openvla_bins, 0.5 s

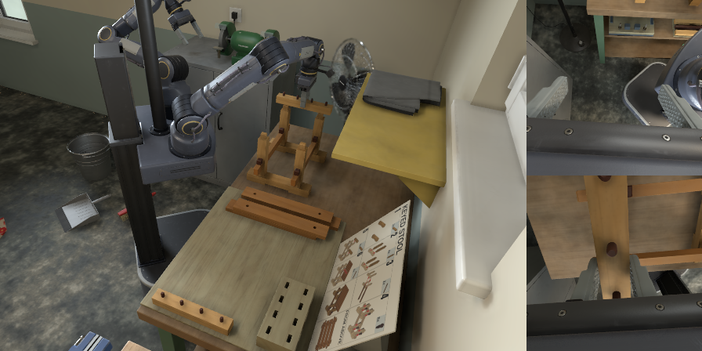R 169 -300 1469, -5 78 62, -37 56 -74, 34. L -321 -626 1643, 51 80 30, -43 54 -72, 110. Base. Camera 928, 5 -78 -62

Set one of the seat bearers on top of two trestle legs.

127 145 142 128 128 128 0 128 128 128 128 128 128 254 128 128 128
